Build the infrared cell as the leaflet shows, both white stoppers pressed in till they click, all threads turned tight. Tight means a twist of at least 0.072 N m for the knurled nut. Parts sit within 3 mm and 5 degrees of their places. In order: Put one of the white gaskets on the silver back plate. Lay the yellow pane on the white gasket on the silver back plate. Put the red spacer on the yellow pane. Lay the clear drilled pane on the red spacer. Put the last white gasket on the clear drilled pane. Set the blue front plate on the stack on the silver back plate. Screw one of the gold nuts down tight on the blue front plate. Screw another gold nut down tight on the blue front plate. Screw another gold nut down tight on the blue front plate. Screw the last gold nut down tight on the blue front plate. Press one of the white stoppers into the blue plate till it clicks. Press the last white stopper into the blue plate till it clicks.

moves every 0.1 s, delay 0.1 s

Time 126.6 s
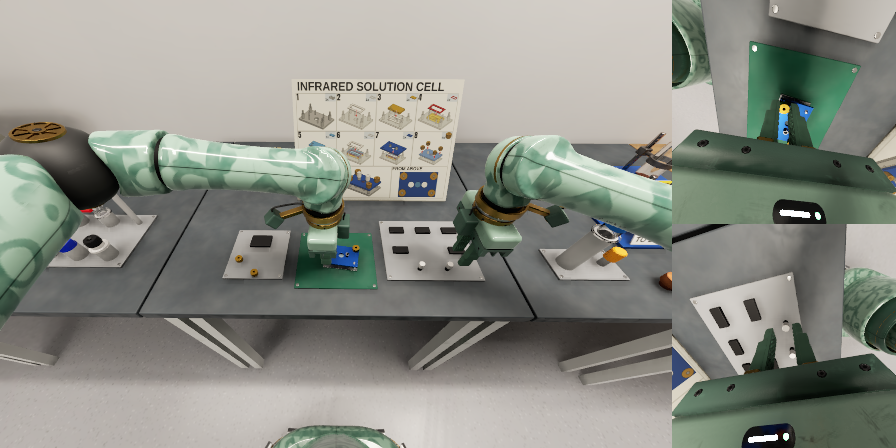C549 R564599317500600500499500400025e623550275 L495605321500600500525500597014e426539306 E501549

L500501499501558500500
L500501499501559500500
L500501500501558500500
L500501500501558500500
L500500500501559500500
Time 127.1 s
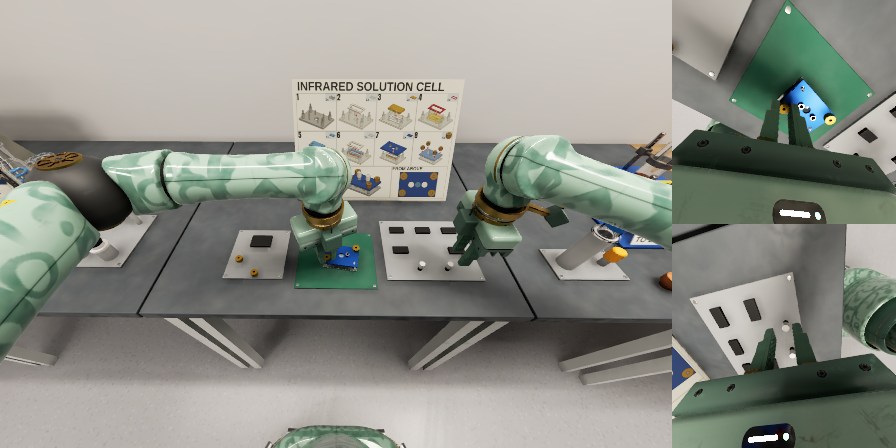C549 R564599317500600500499500400025e624550275 L495605321500600500595500531014e426546305 E501549

L501500500501559500500
L501500499500559500500
L500500499500558500500
L500500499501559499500
L500500499501557499500e502519495
